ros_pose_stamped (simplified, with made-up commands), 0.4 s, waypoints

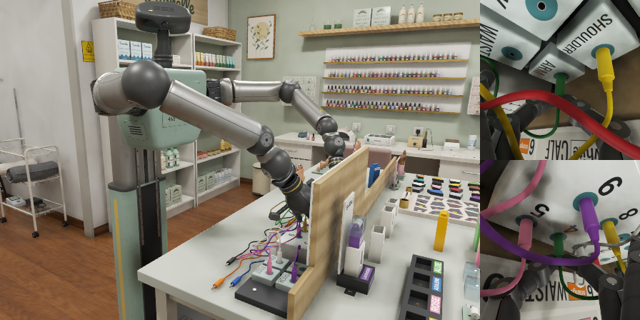R 662 -53 943, 38 47 -80, -76 65 2, 1, tips 0 -10 144, 23 85 143, 0 8 146, -23 80 144. L 665 182 919, 33 -52 -79, 83 56 -1, 1, tips 0 9 144, 23 -78 145, 0 -10 146, -23 -80 145. Base. Camera 915 -890 1323, -51 83 -23, 85 52 1
right_pose: {position: {x: 0.6622, y: -0.0533, z: 0.9433}, orientation: {x: -0.396, y: 0.861, z: 0.141, w: 0.285}}
right_gripper: {position: 0.0006}
right_thumb: {thumb_x: 0.0000, thumb_y: -0.0102, thumb_z: 0.1441}
right_index: {index_x: 0.0230, index_y: 0.0849, index_z: 0.1426}
right_middle: {middle_x: 0.0000, middle_y: 0.0082, middle_z: 0.1460}
right_ring: {ring_x: -0.0230, ring_y: 0.0798, ring_z: 0.1440}
left_pose: {position: {x: 0.6652, y: 0.1823, z: 0.9192}, orientation: {x: 0.441, y: 0.836, z: -0.158, w: 0.284}}
left_gripper: {position: 0.0006}
left_thumb: {thumb_x: 0.0000, thumb_y: 0.0086, thumb_z: 0.1443}
left_index: {index_x: 0.0230, index_y: -0.0778, index_z: 0.1449}
left_middle: {middle_x: 0.0000, middle_y: -0.0097, middle_z: 0.1462}
left_ring: {ring_x: -0.0230, ring_y: -0.0801, ring_z: 0.1445}
base: {forward: 0.0000, left: 0.0000, turn_left: 0.000}

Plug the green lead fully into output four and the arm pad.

right_pose: {position: {x: 0.6597, y: -0.0586, z: 0.9453}, orientation: {x: -0.396, y: 0.865, z: 0.138, w: 0.275}}
right_gripper: {position: 0.0185}
right_thumb: {thumb_x: 0.0000, thumb_y: -0.0203, thumb_z: 0.1450}
right_index: {index_x: 0.0230, index_y: 0.0979, index_z: 0.1336}
right_middle: {middle_x: 0.0000, middle_y: 0.0184, middle_z: 0.1469}
right_ring: {ring_x: -0.0230, ring_y: 0.1006, ring_z: 0.1307}
left_pose: {position: {x: 0.6631, y: 0.1911, z: 0.9253}, orientation: {x: 0.442, y: 0.839, z: -0.162, w: 0.272}}
left_gripper: {position: 0.0184}
left_thumb: {thumb_x: 0.0000, thumb_y: 0.0200, thumb_z: 0.1454}
left_index: {index_x: 0.0230, index_y: -0.0988, index_z: 0.1322}
left_middle: {middle_x: 0.0000, middle_y: -0.0184, middle_z: 0.1470}
left_ring: {ring_x: -0.0230, ring_y: -0.0992, ring_z: 0.1323}
base: {forward: 0.0002, left: 0.0000, turn_left: 0.000}
